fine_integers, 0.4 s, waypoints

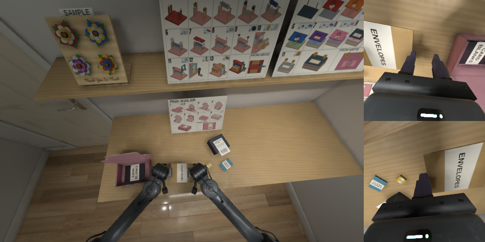R 280 -84 117, 6 -2 -100, 1 100 -2, 0. L 281 100 116, 6 1 -100, 0 100 1, 43. Base. Head 0 63. Camera 224 -1 946, 45 0 -89, 0 -100 0
28008,-8367,11654,79,30803,-300,0,28090,10033,11639,-42,30788,128,4262,0,0,0,8,11007

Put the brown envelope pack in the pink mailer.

27882,-7629,11663,-64,30817,42,43,27864,9805,11672,-49,30759,-183,4441,-695,7793,438,7,11008
